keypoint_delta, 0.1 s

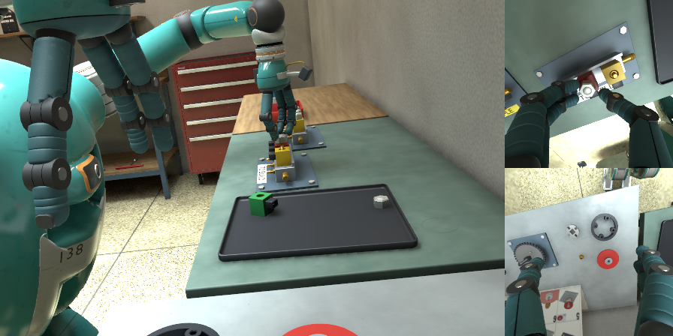R -112 79 313, 0 100 0, 18 0 98, 126, tips 0 -75 146, 12 74 147, -12 74 147. L 30 219 944, 0 100 0, -51 0 -86, 27, tips 0 23 145, 12 -21 146, -12 -21 146. Base. Camera 317, -4 30 95, 99 13 0

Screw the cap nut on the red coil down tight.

R500500500 L501500500523500489477500511t500500501i500499501m500500501 B500500500
